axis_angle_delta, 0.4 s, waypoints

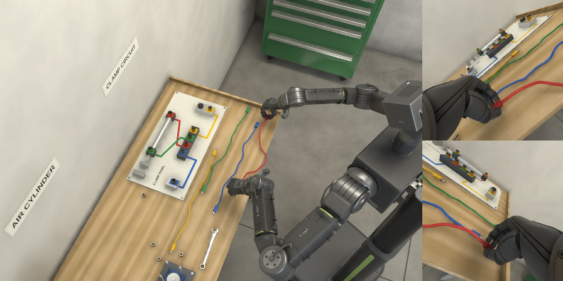R 579 -5 57, -2 8 -100, 96 28 0, 8, tips 13 28 104, 20 49 105, 5 48 105, -8 35 47, -18 35 43. L 417 342 58, 3 -7 -100, -92 -39 0, 8, tips 12 -29 104, 21 -50 105, 5 -50 105, -8 -35 47, -18 -35 43. Base. Camera -49 884 1600, 39 -34 -85, -68 -74 -1

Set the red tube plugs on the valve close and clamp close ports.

right position: 3.2 -1.6 4.5; rotation: 0.87 0.12 -0.48 30.1; gripper: 0.0; thumb: 0.2 1.7 -0.7; index: -0.1 -0.8 -0.3; middle: 0.0 -0.8 -0.4; ring: 0.0 -0.1 0.1; little: 0.0 0.0 0.0
left position: 5.8 -9.9 4.5; rotation: -0.92 -0.38 -0.07 26.3; gripper: 0.0; thumb: 0.2 -1.8 -0.7; index: -0.2 1.0 -0.4; middle: 0.0 0.8 -0.4; ring: 0.0 0.1 0.1; little: 0.0 0.0 0.0
base: 0.0 0.0 0.0
